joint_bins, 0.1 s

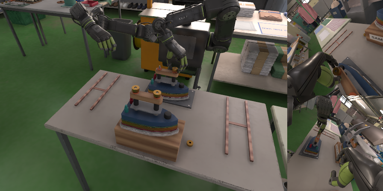R joints 120 65 -91 81 138 -89 -42, 437 -302 253, -3 20 -98, 33 93 18, 20, tips 16 22 106, 17 71 107, 6 44 74, -10 41 66, -22 39 59. L joints 141 -2 -113 95 128 -105 156, 359 19 180, 0 1 -100, -19 -98 -1, 33, tips 15 -23 124, 24 -70 126, 7 -71 125, -10 -40 66, -21 -39 59. Torso joints 235. Base. Camera 1165 142 667, -72 -26 -64, -34 94 0

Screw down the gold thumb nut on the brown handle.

128 128 128 128 128 128 128 54 128 128 128 128 128 128 128 128 128 128 128 128 128 128 128 128 128 128 128 128 128 128 76 128 126 128 128 132 128 128 130 128 128 128 128 128 128 128 128 128 128 128
